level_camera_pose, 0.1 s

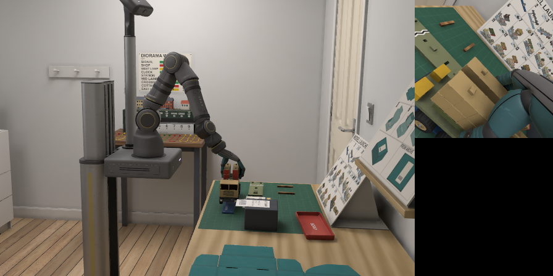R 105 469 1835, 1 100 1, 99 -1 -10, 56, tips 12 5 105, 18 73 106, 4 73 105. Base. Camera 566, 0 17 99, 100 -1 0
R526617709501600501599499490056t500500500i500500500m500500500 B500500500

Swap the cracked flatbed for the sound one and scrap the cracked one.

R526617709501600501599499490055t500499500i500501500m500501500
